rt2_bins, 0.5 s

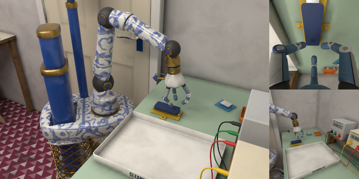R 381 -246 73, 14 -11 -98, 91 40 8, 45, tips 0 -33 142, 25 15 139, -26 15 139. Base. Camera 53 -1119 698, 13 84 -52, 99 -16 -1

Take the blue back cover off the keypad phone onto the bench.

0 128 125 108 128 129 125 140 128 128 128 128 128 128 128 128 128 128 128 128
